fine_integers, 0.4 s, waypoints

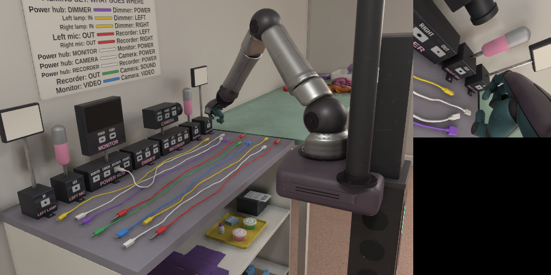R 629 -343 106, 11 -47 -87, 94 -25 25, 10, tips 18 30 106, 18 65 107, 6 44 74, -10 40 66, -21 39 60. Base. Camera -195 988 519, 53 -80 -30, -84 -54 -5
62899,-34348,10618,21562,15629,-2742,984,1751,2950,10594,1787,6489,10730,646,4379,7426,-1001,4028,6611,-2103,3928,5951,0,0,0

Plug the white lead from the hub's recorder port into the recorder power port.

65625,-43856,5690,19153,18056,-5371,993,1751,2970,10613,1783,6493,10724,568,4378,7411,-1007,4025,6586,-2150,3937,5888,16,0,-1
